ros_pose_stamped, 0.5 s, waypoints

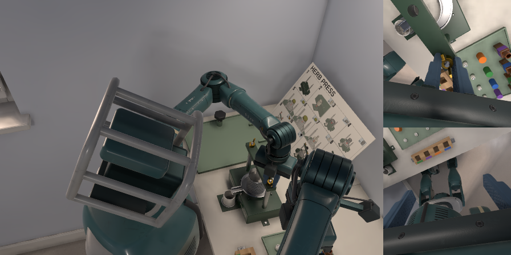R 326 -132 512, 0 0 -100, 0 -100 0, 110. L 393 218 204, 0 -1 -100, 83 -55 1, 18. Base. Camera 121 -436 1151, 3 69 -73, 100 -6 -1
right_pose: {position: {x: 0.3263, y: -0.1319, z: 0.5117}, orientation: {x: 1.000, y: 0.000, z: 0.000, w: 0.000}}
right_gripper: {position: 0.1100}
left_pose: {position: {x: 0.3930, y: 0.2177, z: 0.2039}, orientation: {x: 0.881, y: 0.473, z: 0.000, w: 0.004}}
left_gripper: {position: 0.0177}
base: {forward: 0.0000, left: 0.0000, turn_left: 0.000}

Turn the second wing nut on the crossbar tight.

right_pose: {position: {x: 0.3266, y: -0.1320, z: 0.5115}, orientation: {x: 1.000, y: 0.000, z: 0.000, w: 0.000}}
left_pose: {position: {x: 0.3938, y: 0.2174, z: 0.2040}, orientation: {x: 0.954, y: 0.299, z: 0.002, w: 0.005}}
left_gripper: {position: 0.0079}
base: {forward: 0.0001, left: 0.0001, turn_left: 0.000}
